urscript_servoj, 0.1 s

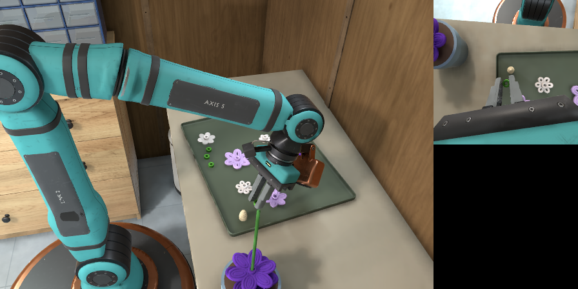R joints 16 -9 120 -11 91 -24, 435 -152 73, -41 -7 -91, -16 99 -1, 16. Camera 129 -660 785, 28 68 -67, 93 -38 -1
servoj([0.2832, -0.1503, 2.0936, -0.1861, 1.5861, -0.4112])
rq_move(219)

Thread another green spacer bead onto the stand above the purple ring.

servoj([0.3325, -0.1842, 2.0157, -0.2231, 1.6836, -0.4987])
rq_move(221)
